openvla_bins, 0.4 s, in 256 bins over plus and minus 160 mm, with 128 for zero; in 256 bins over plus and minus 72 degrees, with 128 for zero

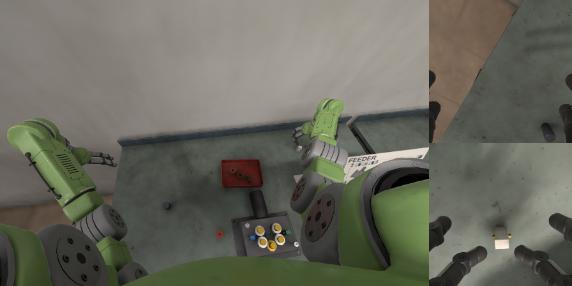R 472 -6 905, 0 53 85, 90 37 -23, 99, tips 18 -57 147, 18 57 147, -18 22 146, -18 -23 146. L -473 112 659, 0 53 85, 80 -51 32, 126, tips 18 74 147, 18 -74 147, -18 -74 147, -18 74 147. Base. Head -8 58. Camera 825, 0 -53 -85

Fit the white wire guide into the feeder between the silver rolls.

128 134 135 128 127 125 201 128 128 128 128 128 128 128 128 128 128 128 128 128 128 128 128 128 128 255 128 128 128 128 128 128 128 128 128 128 128 128 128 128 128 128 128
